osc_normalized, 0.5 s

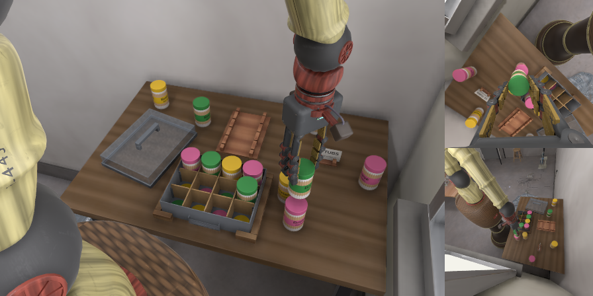R 514 -38 192, 1 -1 -100, -91 41 -1, 47. Base. Camera 46 -237 766, 52 45 -72, 63 -78 -4

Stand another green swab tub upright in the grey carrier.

[-0.255, 0.703, -0.017, 0.000, 0.000, 0.000, 0.33, 0.000, 0.000, 0.000]
